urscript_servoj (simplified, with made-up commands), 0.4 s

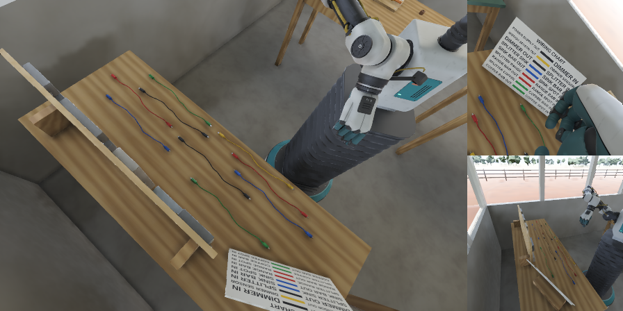R joints 18 124 123 -71 56 -147, 341 -275 475, 0 1 -100, 100 0 0, 12, tips 17 28 107, 18 66 107, 6 43 74, -10 40 66, -22 39 60. Torso joints 426. Base. Camera 716 -582 1009, -39 2 -92, -21 97 11
servoj([0.3165, 2.1582, 2.1480, -1.2476, 0.9734, -2.5616])
rq_move(223)
set_thumb([0.017, 0.028, 0.107])
set_index([0.018, 0.066, 0.107])
set_middle([0.006, 0.043, 0.074])
set_ring([-0.010, 0.040, 0.066])
set_little([-0.022, 0.039, 0.060])
set_torso([0.426])
set_base([0.000, 0.000, 0.0000])

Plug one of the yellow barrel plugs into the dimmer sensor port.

servoj([0.2954, 2.1308, 2.1419, -1.2128, 0.9495, -2.4804])
set_thumb([0.017, 0.027, 0.106])
set_index([0.017, 0.066, 0.108])
set_middle([0.006, 0.043, 0.075])
set_ring([-0.010, 0.040, 0.067])
set_little([-0.021, 0.038, 0.060])
